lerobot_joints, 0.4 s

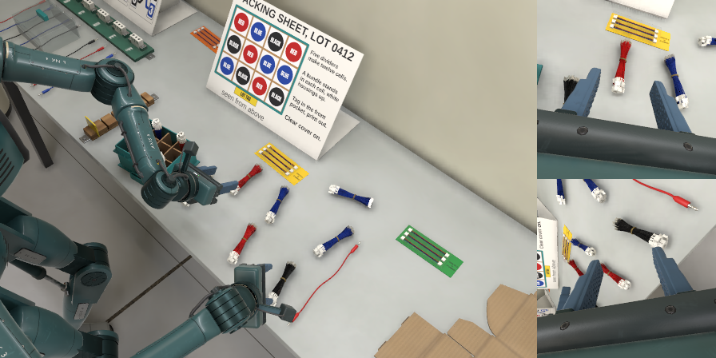R joints 39 53 -43 88 -95 53 34, 562 -266 107, 45 52 -73, -17 -75 -64, 60. L joints 64 4 -95 82 16 -105 -66, 532 35 96, 68 46 -58, 57 -82 2, 60. Torso joints 413. Base. Camera 432 -788 1132, 16 60 -78, 97 -25 0
{"right_j1.pos": 38.7, "right_j2.pos": 53.4, "right_j3.pos": -43.1, "right_j4.pos": 87.7, "right_j5.pos": -94.8, "right_j6.pos": 52.8, "right_j7.pos": 34.2, "right_grip.pos": 54, "left_j1.pos": 64.4, "left_j2.pos": 3.7, "left_j3.pos": -94.7, "left_j4.pos": 82.1, "left_j5.pos": 15.6, "left_j6.pos": -104.7, "left_j7.pos": -66.0, "left_grip.pos": 54, "t1.pos": 413.3, "forward.pos": 0.0, "left.pos": 0.0, "turn_left.pos": 0.0}

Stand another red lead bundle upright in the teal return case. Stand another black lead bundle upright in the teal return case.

{"right_j1.pos": 38.3, "right_j2.pos": 54.3, "right_j3.pos": -43.5, "right_j4.pos": 86.9, "right_j5.pos": -93.8, "right_j6.pos": 50.3, "right_j7.pos": -10.0, "right_grip.pos": 54, "left_j1.pos": 64.4, "left_j2.pos": 3.8, "left_j3.pos": -94.7, "left_j4.pos": 82.2, "left_j5.pos": 15.6, "left_j6.pos": -104.5, "left_j7.pos": -66.1, "left_grip.pos": 54, "t1.pos": 413.2, "forward.pos": 0.1, "left.pos": -0.1, "turn_left.pos": 0.0}
